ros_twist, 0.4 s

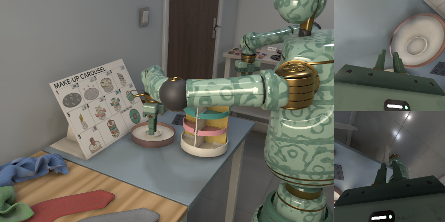R 335 -398 920, -2 -2 -100, -78 -63 2, 18. L 559 128 858, 0 1 -100, 20 -98 -1, 22. Base. Camera 33 1161 1440, 38 -84 -40, -90 -43 3

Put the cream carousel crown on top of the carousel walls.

right_twist: {linear: {x: 0.000, y: 0.000, z: 0.000}, angular: {x: 0.00, y: 0.00, z: 0.00}}
right_gripper: {position: 0.018}
left_twist: {linear: {x: 0.019, y: 0.004, z: -0.037}, angular: {x: 0.01, y: -0.01, z: 0.29}}
left_gripper: {position: 0.022}
cmd_vel: {linear: {x: 0.000, y: 0.000}, angular: {z: 0.000}}
